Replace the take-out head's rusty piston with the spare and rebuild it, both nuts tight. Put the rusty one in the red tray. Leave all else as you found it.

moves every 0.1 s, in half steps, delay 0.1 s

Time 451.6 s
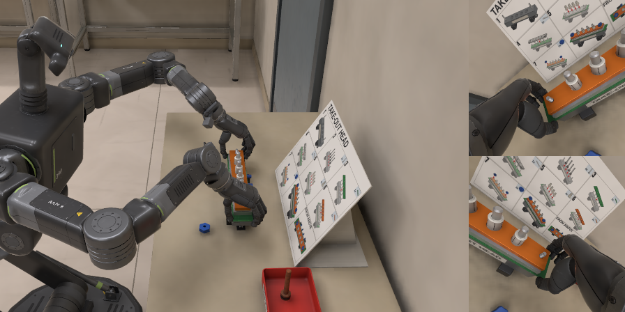C534 R513719501502600500600498506049t515515624i521579626m503578626r488572622l473573609e442676433 L508719575502600500400502494049t515485624i521421625m504421625r487428622l472425609e443677643

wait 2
Rt500510499i500494499m500496499 Lt501491499i500505499m500504499
Rt499500500i500499500m500499500 Lt501500500i499500500m500500501
Rt500499500i500501500m500501500r500501500l500501500 Lt500501500i500499500m500499500r500499500l500499500
R497494500t500499500i500502500m500502500r500502500l500502500 L497494497t500501500i500498500m500498500r500498500l500498500
Rt500498500i500502500m500502500r500503500l500503500 L496494498t500502500i500498500m500498499r500497500l500497500
R499490498t500498500i500503500m500503500r500504500l500504500 L496490498t500502500i500497500m500497500r500496500l500496500
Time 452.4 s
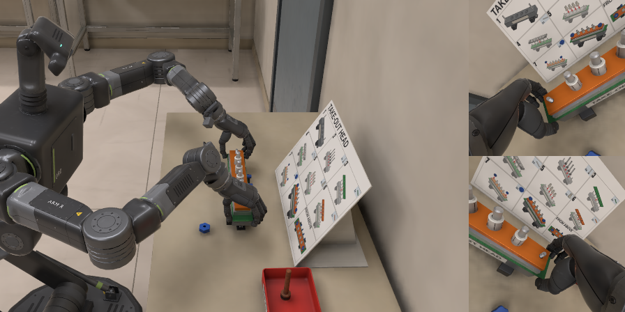C534 R512719501502600500600498506053t515512625i521581626m503581626r488574622l473575609e443675433 L508719575502600500400502494054t515488624i521419625m504419625r487426622l472423609e443677642

R497470497t500495500i500504500m500504500r500510500l500510500 L497470500t500504500i500496500m500496500r500491500l501494500
R496446498t500497500r500510500l500508500 L496446498t500503500i500498500m500498500r500491500l500492500
R483424502i500501500l500506500 L483424493i500499500e502468499
R463418506l500503500 L464416486
R431440512 L433440478l500499500
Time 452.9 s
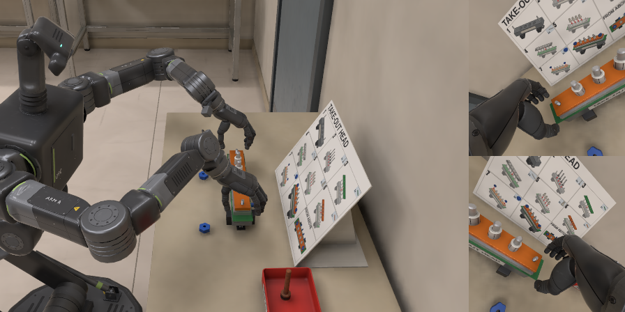C534 R510706502502600500600498506061t515509625i521584626m503585626r488584622l472586610e442669433 L505706574502600500400502494060t515491624i521416625m504416625r487416622l472414609e444672642

R407474518500500503500 L410474470500500503500l500499500
R398504520t500501500 L400504468
R407524518500500503500 L409524468501500504500
R434556512 L436556479t500499500e501514502
R467584505 L468582488e498526507
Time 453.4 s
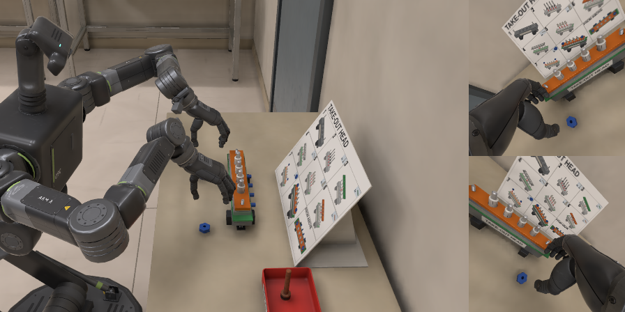C534 R488708506501600500600499506060t515509625i521584626m503585626r488585622l472587610e439668429 L484708567501600500400501494060t515491624i521416625m504416625r487416622l472413609e444672642

R490600501 L489598496
R497594500 L496594498
R497560500 L497560500
R496522498500500500500 L496522498
R496500498
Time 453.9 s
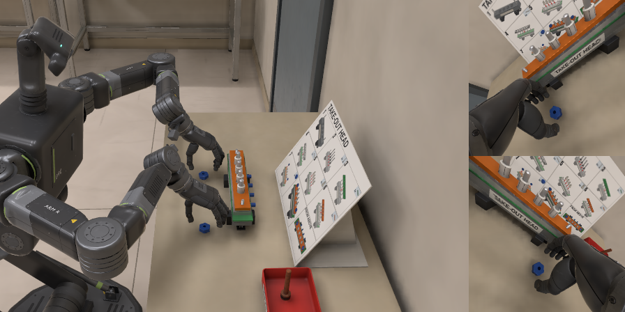C534 R487726506500600500600500506060t515509625i521584626m503585626r488585622l472587610e439678428 L483726567500600500400500494060t515491624i521416625m504416625r487416622l472413609e443679643

hold
hold
hold
hold
R500498500 L500498500
hold
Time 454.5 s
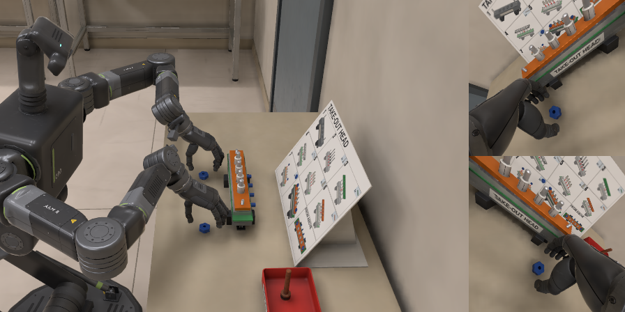C534 R487726506500600500600500506060t515509625i521584626m503585626r488585622l472587610e440678428 L483726567500600500400500494060t515491624i521416625m504416625r487416622l472413609e443679643

hold
hold
R497512500t500505500i500495500m501494500r500495500l500496500 L497510500t500495500i500505500m500505500r500505500l500506500
R496526498t500509500i500490500l500491500 L496524498
R496534498t500504500i500496500m501494500r500495500 L496534498t500495500i500505500m500505500r500505500l500505500
R496530498t500504500i500495500m500495500r500495500l500498499 L496532498t500496500i500505500m500505500r500505500l500505500
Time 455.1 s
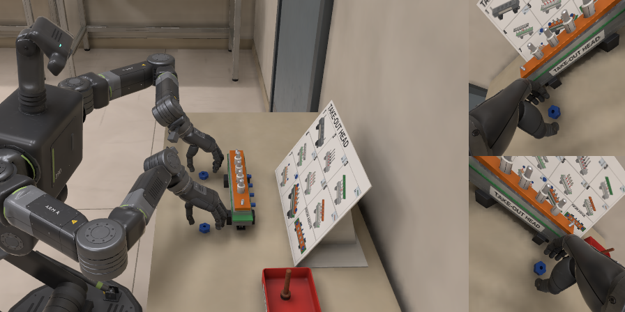C534 R487729506500600500600500506048t515515625i521578626m504579626r488580622l472580610e440680428 L483729567500600500400500494051t515487624i521420625m504420625r487420622l472419609e443681643

R497518500t500500499m500498499l500499499 L497518500t500496500i500505500m500505500
R497506500t501507499i499494499m500498499r500497500l500499500 Lt500496500
R499498498t500502500i500499500 Lt500496500i500502500m500501500
Rt500505500i500497500m500497500 Lt500499500
Rt500499500i500502500m500499500 L499498498
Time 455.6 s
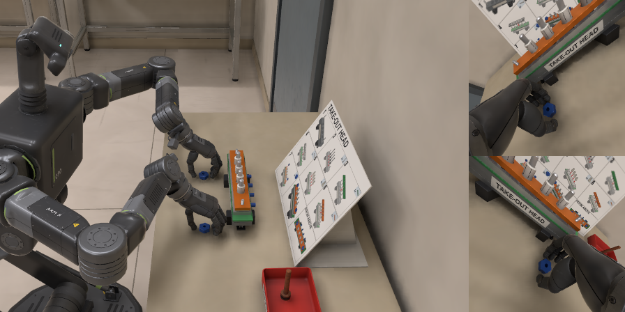C534 R487733506500600500600500506039t515520624i521573626m504575625r488576622l472577609e439682428 L483733567500600500400500494040t515481624i521426625m504425625r487424622l472423609e442682643

Rt500504500i500494500m500495500r500494500l500495500 Lt500496500i500505500m500505500r500506500l500505500
Rm500495500r500490500l500490500 Lt500490500m500510500r500511500
Rr500495500l500496500 Lt500494500i500505500m500505500r500506500l500505500
Rt500503500i500496500m500495500r500495500l500495500 Lt500496500i500505500m500505500r500505500l500505500
Rt500503500m500495500 Lt500500499i500501500m500501500l500505500
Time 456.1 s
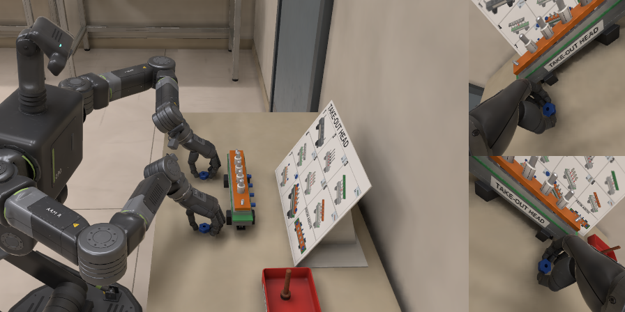C534 R487733506500600500600500506029t515524624i521567626m504569625r488568622l472570610e439682428 L483733567500600500400500494027t515474624i521431625m504432625r487433622l472429609e443682643

Rt500504500 Lt500494498i500503499m500502499r500505500l500506500
Rt500502500i500497499m500501500r500495500l500495500 Lt501490498i500504499m500502499
Rt501507498i500494498m500500499
Rt501513497i499492498m500498499 Lm500503499
Rt501511497i499493498m500498499 Li500506499m500504499l500501500
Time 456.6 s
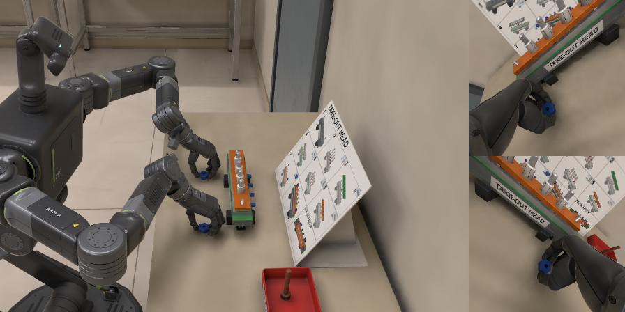C534 R487733506500600500600500506025t515526624i521566625m504566625r488562622l472563610e439682428 L483733567500600500400500494024t516472624i521432625m504433625r487438622l472435609e443682643

R497482500t501509498r500499500l500499500 L499482498t500492498i500507498m500505499r500501500
R497454500500496500500i500492498 L499454498500496500500t500491498l500501500
R499424498500492500500m500498500 L499424498499492498500t500490498l501501500e508462493
R497406497500488500500 L496404498500488500500
R502394499500486500500 L499394498500486500500
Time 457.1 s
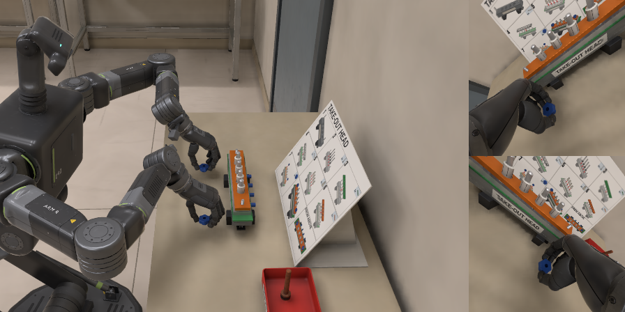C534 R487720506500600500599500511025t515526624i521566625m504566625r488561622l472563610e439675427 L483720567500600500401500489024t515472624i521433625m503434625r487438622l473437609e444676642

R504392499500484500500 L504392499500484500500t500488497i499507499
R524410500500478500500 L527410500500480500500t501487496m501505498
R554434501500472500500 L555434502501472502500
R581464504500468500500 L579464503501468502500t501486496i500509498m501506498r500501500l500501500e533478458
R595484505500468500500 L596484504500468500500t500487497e531486460
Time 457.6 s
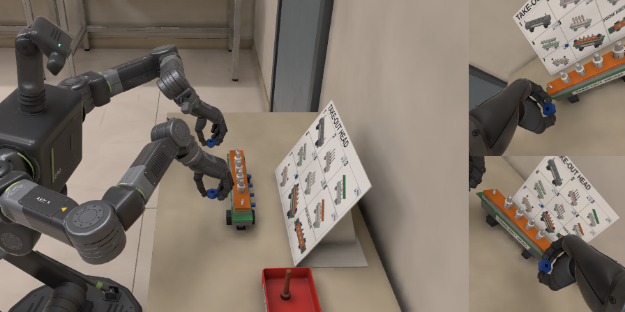C534 R497701507500600500595500531025t515526624i521566625m504566625r488561622l472563610e439667429 L493701567499600500405499469023t516472624i521433626m504434625r487439622l473437609e450668635

R588502503502472499500t501511498i499492498m500497499 L589502505500472497500
R566518503502478499500t501512497i499491498 L568516505500478497500
R540520503500486497500t501513497 L540520503502486499500
R516512500t501514497i500489498m500496499r500498500l500499500 L516510500t501488497i499507498
Rt501511498i500490498 Lt501489497
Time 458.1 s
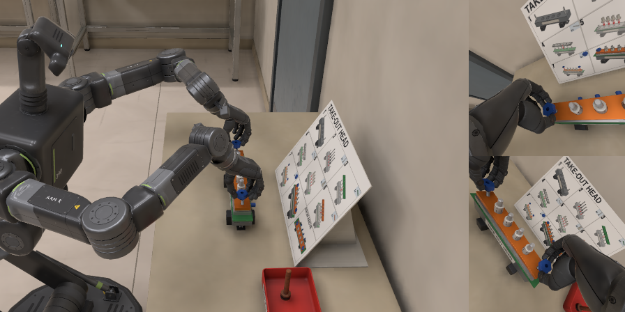C534 R512704508500600500589500546024t515527624i521566626m504566625r488560622l472562610e443670435 L508704568499600500411499454023t515472624i521433626m504434625r487439622l473438609e455669628

Rt501509498i500491498r500499500 L496498498500500497500i499506499m500505499
R497498500t501508498i499493498m500497499 Lt501490498
Rt501507498i499494498m500498499
Rt501506499 Lt500491498i500506498
Rt501507499 Lt500493498i500505498m500503498
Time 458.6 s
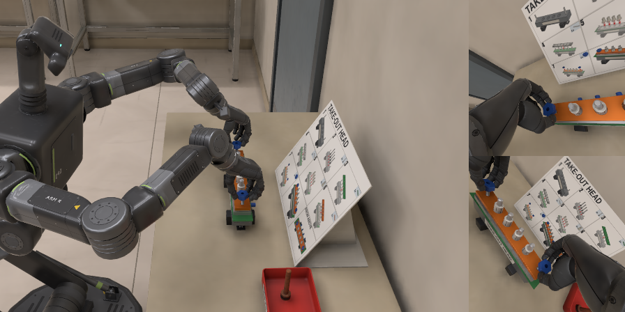C534 R512704508500600500589500546025t515525624i521565626m504565625r488559622l472562609e443670435 L508704568500600500411500454024t516473624i521433626m504435626r487439622l473438609e455669628

R499498498503500500500t502510498i500493498 L499498498t500495499i500503499m500503499
R500502500506500500500t502512498 L500502500503500497500
R500504500506508500500m500498499r500499500l501499500 L500504500502508496500t500491498i500504499
R500506500503524500500 L499506498500524497500t500486496i499507498m500504498
R498506501500536500500t501510497 L497506500500534500500
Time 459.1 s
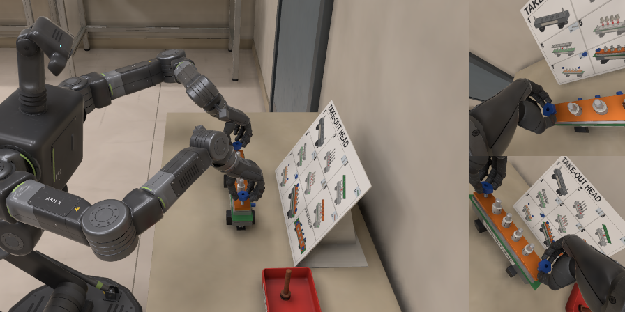C534 R512705508500600503592499540024t515526625i522565626m504565625r488558622l473561609e443671434 L509705568502600501408502460024t515473624i521433625m504435626r487439622l473438609e454670630

R498506501499540498500t501508498 L497506503500540500500t501488497m501505498r500501500
R497506500499540498500m501498500 L497506500500540500500t501487497i500508498m501506498
R499508498500540500500t501509498 L497506500499540498500t501486496i500509498
R499506498500532500500t501511498i499492498m500497499 L499504498499532498500
hold
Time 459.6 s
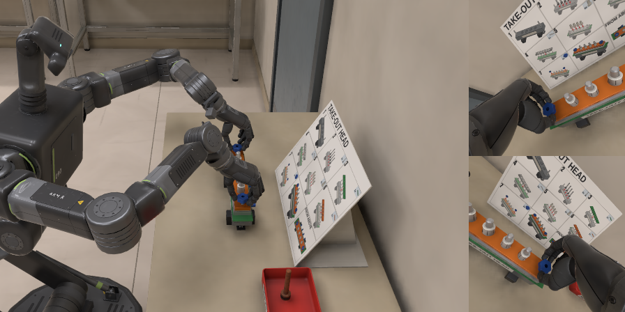C534 R512708508501600502600499508025t515525624i521565626m504565625r488558622l473561609e445669438 L508707568502600500400502492023t516472624i521433625m504435625r487440622l473438609e448673637

hold
Rt502510498i499493498
Rt502509498i500494498 L499496498500500500500
Rt502508499i500494499m501498500
Ri500495499 Lt500487497i499507498
Rt501506499i499496499m500499500 Lt500490498i500505499m500504499
Rt500502499i500499499 Lt500497500i500502500m500501500
Rt500500499i500501500m499500500r500501500l500501500 Lt500501500i500499500m500499500r500499500l500499500
Rt500499500i500501500m500501500r500502500l500502500 Li500499500m500499500r500498500l500498500
Rt500499500i500502500m500502499r500503500l500503500 Lt500501500i500498500m500498500r500497500l500497500
Rt500498500i500503500m500503499r500503500l500503500 Lt500502500i500497500m500497500r500497500l500497500
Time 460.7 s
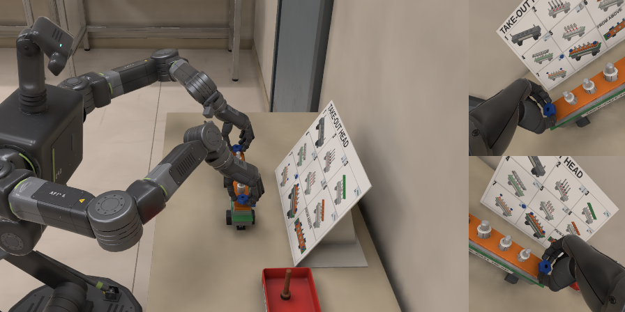C534 R513708508501600502600499506028t514523624i521566626m504566625r488560622l473562609e445669439 L509707568502600500400502494027t516475625i521432626m504434626r487439622l473436609e448673638

Rt501495500i500507500m500506500r500507500l500507500 Lt500505500i500495500m500494500r500493500l500493500
Rt501497500r500512500l500510500 Lr500489500l500490500
Rl500510500 Li500498500
Rt500501500
R500498494m500501500 L494498502e497494503
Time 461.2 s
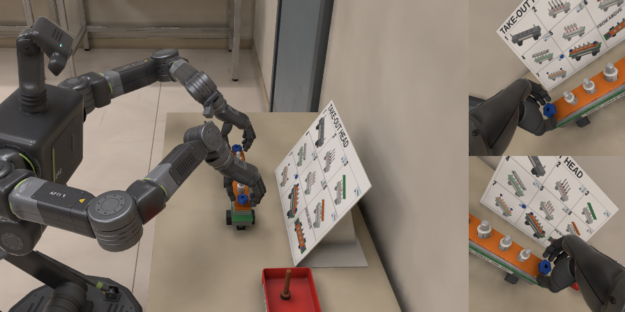C534 R513708508501600502600499506038t515520624i521573626m504572625r488572622l473574610e445669439 L509707568502600500400502494037t516479625i521427626m504428626r487427622l473426609e448673638

R520498474498500501500r500501500 L474500522501500502500e478496524
R538500459497500503500 L459500535501500504500t499500500e468496533
R527498485 L471500507
R505498527t500505499 L493500461i499507499
R495498555499500498500 L502500429i500509499
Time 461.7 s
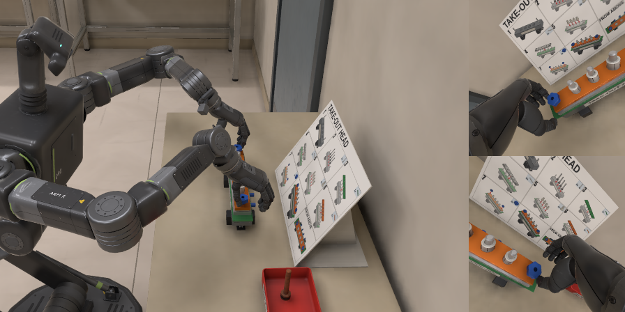C534 R518708504500600500600500506040t511518624i521573626m504573625r488573622l473575610e446669440 L504708572501600500400501493041t515480625i520419626m504427626r487427622l473425609e446672640

R491498563t508506500 L505500424i501513499
R459496554t516511501 L533500455i500512499
R431496531t517518500 L563500496i500502500m501509498
R443498486t505507500 L549498532i500497500m501502499r501504499
R472498450t498499500 L515496548r501501500
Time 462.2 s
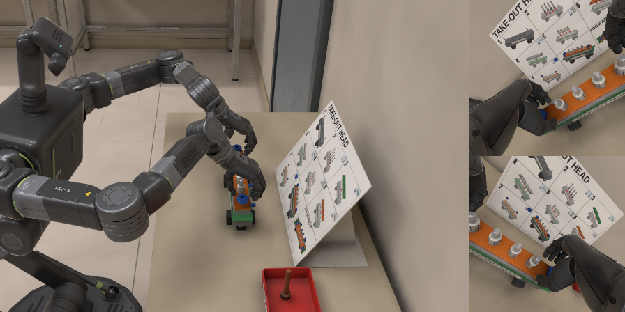C534 R509708515501600500600499507034t519524624i521573626m504573625r488577622l473575610e446668442 L513708564500600500400500494035t515480625i521431625m504428625r487426622l473425609e452672632

R488500428r500493499 L497496558m500499500e466502543
R494500426t497497500m499492499r500493499 L493498562t491496499i500499500e465500542
R533502453i498492499m500490498r500498500 L459498547t489490499e462498541
R570500489i498487498m500497499r500501500 L427498513t491485498
R558500524i499495499m500501500 L442500473t498496499
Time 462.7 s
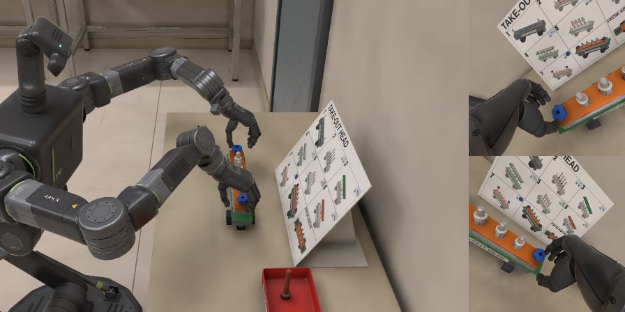C534 R512708502500600500600500506037t515521624i521574626m504571625r488572622l473575610e444669436 L508708575500600500400500494038t515480624i521427625m504428625r488427622l473425609e444672642

R518498545i500499500r500501500 L483498444t501500500
R499498557i500502500 L501498422
R491498563t509504500i500502500 L505498421i502509499
R459496554t515510501 L533500455i501509499
R431496531t516517500 L561500497i500502500m501507499r501505499
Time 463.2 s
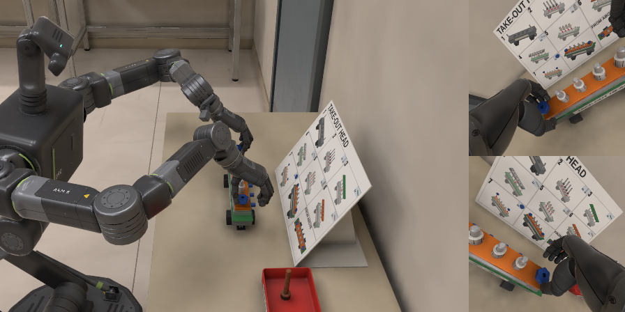C534 R517708511499600500600501506050t505508624i521573625m504573625r488574622l473575610e447668444 L506708563500600501400501493039t515479624i521426625m503421626r487422623l473425609e451672634

R442498485t504507500 L547498533i500499501m500502500r500503499e495500507
R474498449t499500500 L514496549e475498532
R488500425t496498500r500493499 L497496558i500499500m500499500
R495500425t497498500m499492499r500493499 L491498563t490498500
R532502451i499492499m500490498r500498500 L457498548t488494500
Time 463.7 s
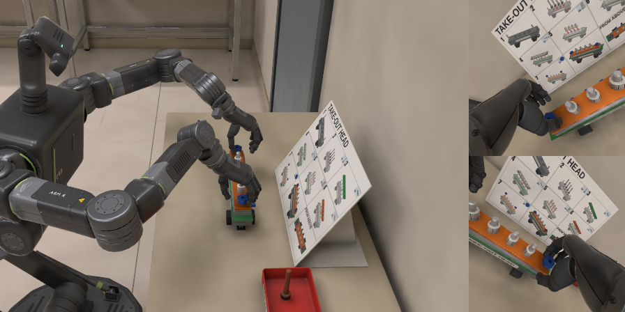C534 R508708505501600500600499507043t516522624i522583626m504577626r488574622l473575610e442668434 L513708570500600500400500494046t528489625i521427626m504427625r488427621l473425609e448672638

R570500489i499488499m500497499 L428498521t487486499
R558500527i500496500m500501500r500501500 L444500475t496494499
R519500547i500500501 L483500444t499499500
R499498557 L501498422t502501500e548490448
R492498560t509504501i500501500 L504498419i501508499
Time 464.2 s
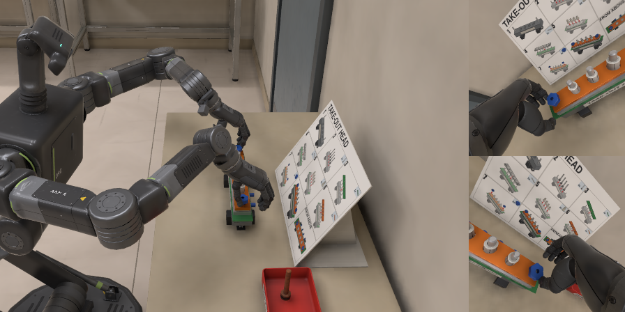C534 R517708507500600499600500506042t504515623i521572625m504573625r487573622l473575610e446668442 L505708569501600500400501493041t513478624i520419626m504425626r488427621l473425609e449672637

R461496553t516510501 L533498455i501509499m501507499
R431496531t516517500 L561500497i500502500m501508499
R442496485t504507499 L550500533m500502499
R474498449t498500500 L512498548i500498500m500499500
R489500427r500493499 L496496559i500499500m500499500
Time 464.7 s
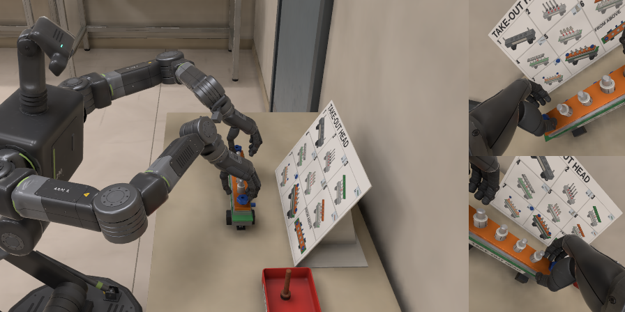C534 R509708513501600500600499507036t519523624i521573625m504577626r488580622l473575610e445668439 L514709565500600500400500494037t520481624i521428625m504428625r487427621l473425609e451672634

R494500426t497498500m499492499r500493499 L491498563t491498500
R532500451i498492499m500490498r500498500 L460498548t486493500e462498541
R570500489t499499500i499488499m500497499r500501500 L428498518t487486499e465494536
R559500525m501500500r500501500 L441500475t497494499
R518500545i500500501m500501500r500501500 L482500446t501499500
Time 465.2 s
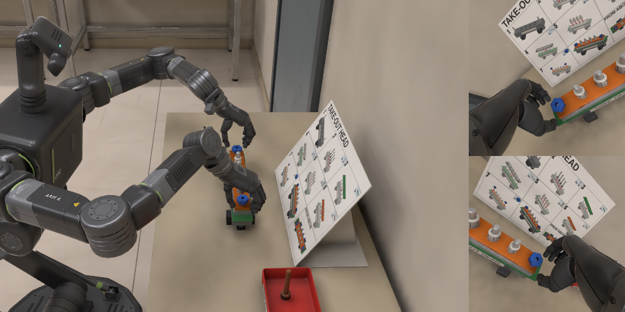C534 R516708503500600500600500506036t515521624i521572625m504571625r487573621l473575610e445669439 L504708574501600500400501494037t513479624i521426625m504427625r487427621l473425609e444672642

R498498555i500501500 L502498424t503501500
R492498560t510504501m500501500 L506498418i502509499
R461498553t515511501 L533498453i501510499
R431496528t514517500i500501500 L561500497i500502500m500508499
R443496483t503506499 L547498533i500499500m500502499e495500507
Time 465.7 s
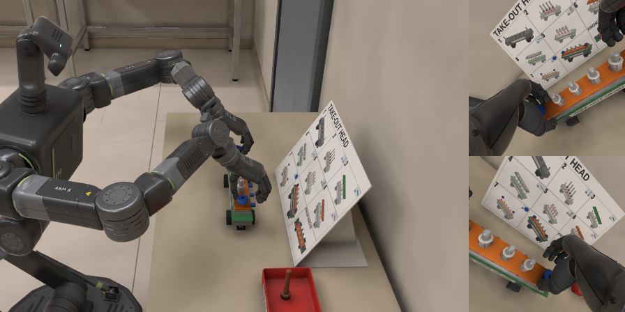C534 R513709515500600500600500507038t516520625i521572625m504573625r487573621l473575610e447667444 L510709562500600501400500494036t515479624i521429625m504427625r487426621l473425609e453672632

R474498449t498500500 L514496549m499500500e475498532
R489500427t497497500r500493499 L497496558i500499500m500499500
R494500426m499492499r500493499 L493498562t490498500
R532502451t499499500i498492499m499490498r500498500 L459498547t488493500
R570500489i499488499m500497500r500500501 L426498519t487486499
